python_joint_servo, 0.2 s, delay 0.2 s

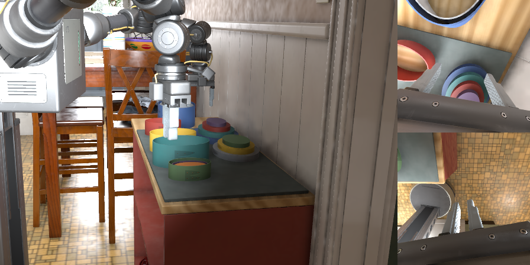R joints 126 48 -121 131 -73 16 -34, 409 -321 206, 0 0 -100, 40 -92 0, 15. L joints 108 58 -121 80 -76 11 31, 518 542 123, 0 1 -100, 98 18 1, 86. Torso joints 676. Base. Camera 420 -1328 451, 5 97 -23, 100 -5 2
right.servo_j([2.196, 0.843, -2.105, 2.290, -1.272, 0.274, -0.599])
right.gripper.move(0.015)
left.servo_j([1.887, 1.015, -2.111, 1.403, -1.330, 0.198, 0.545])
left.gripper.move(0.086)
torso.move(0.676)
base.move(0.000, 0.000, 0.000)

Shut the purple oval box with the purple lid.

right.servo_j([2.194, 0.843, -2.105, 2.291, -1.271, 0.271, -0.599])
left.servo_j([1.808, 0.819, -2.056, 1.390, -1.299, 0.211, 0.728])
torso.move(0.677)
